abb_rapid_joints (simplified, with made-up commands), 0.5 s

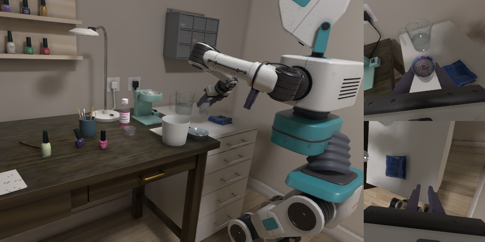R joints 54 47 -36 85 -101 98 24, 530 -291 62, 9 33 -94, 4 -94 -32, 24. L joints 101 20 -113 103 -136 60 -88, 598 17 89, 72 -16 -67, -21 -98 0, 60. Torso joints 247. Camera -372 1031 438, 71 -63 -31, -64 -76 10
T_ROB_R: MoveAbsJ [53.9,47.5,-36.3,85.3,-101.5,98.4,23.7], v10, fine, tool0;
T_ROB_R: g_MoveTo 24.2;
T_ROB_L: MoveAbsJ [101.0,20.0,-113.4,103.2,-136.2,59.7,-88.3], v10, fine, tool0;
T_ROB_L: g_MoveTo 60.4;
Set_torso [246.7];

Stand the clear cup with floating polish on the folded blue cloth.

T_ROB_R: MoveAbsJ [54.0,47.5,-36.2,85.4,-101.3,98.6,23.8], v10, fine, tool0;
T_ROB_L: MoveAbsJ [98.3,2.2,-111.7,88.2,-132.7,55.3,-92.8], v300, fine, tool0;
T_ROB_L: g_MoveTo 58.6;
Set_torso [245.5];
